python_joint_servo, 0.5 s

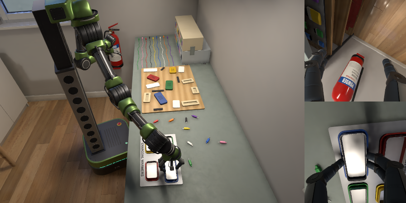R joints 79 43 49 33 -73 116, 260 -862 893, -4 0 -100, -94 34 3, 49, tips 0 -33 145, 12 33 147, -12 33 146. L joints 33 -23 128 -28 -111 -35, 282 427 865, 33 35 -88, -94 6 -33, 126, tips 0 75 145, 12 -74 147, -12 -74 147. Torso joints 651. Base. Camera 21 -1331 1813, 25 70 -67, 92 -38 -6
right.servo_j([1.377, 0.751, 0.857, 0.581, -1.269, 2.029])
right.gripper.move(0.049)
right.move_thumb(0.000, -0.033, 0.145)
right.move_index(0.012, 0.033, 0.147)
right.move_middle(-0.012, 0.033, 0.146)
left.servo_j([0.580, -0.396, 2.229, -0.494, -1.930, -0.609])
left.gripper.move(0.126)
left.move_thumb(0.000, 0.075, 0.145)
left.move_index(0.012, -0.074, 0.147)
left.move_middle(-0.012, -0.074, 0.147)
torso.move(0.651)
base.move(0.000, 0.000, 0.000)

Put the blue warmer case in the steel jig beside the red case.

right.servo_j([1.376, 0.751, 0.855, 0.581, -1.268, 2.029])
right.gripper.move(0.057)
right.move_thumb(0.000, -0.038, 0.145)
right.move_index(0.012, 0.037, 0.147)
right.move_middle(-0.012, 0.037, 0.147)
